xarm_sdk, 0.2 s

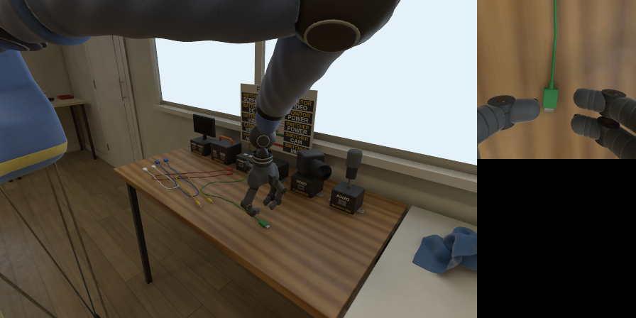R 468 -603 57, 10 0 -99, 88 -47 9, 32, tips 0 -28 159, 15 26 160, -15 27 160. Base. Camera -227 -840 540, 84 39 -38, 42 -91 -1
arm.set_servo_cartesian([468.0, -603.3, 56.8, 174.9, -2.6, 62.3])
arm.set_gripper_position(180)
arm.move_thumb(0.0, -28.3, 158.6)
arm.move_index(15.2, 26.3, 160.1)
arm.move_middle(-15.2, 26.5, 160.2)
base.move(0.0, 0.0, 0.0)

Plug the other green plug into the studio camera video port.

arm.set_servo_cartesian([468.9, -603.4, 50.8, 179.5, -0.3, 59.6])
arm.set_gripper_position(179)
arm.move_thumb(0.0, -28.4, 158.8)
arm.move_middle(-15.2, 26.7, 159.8)
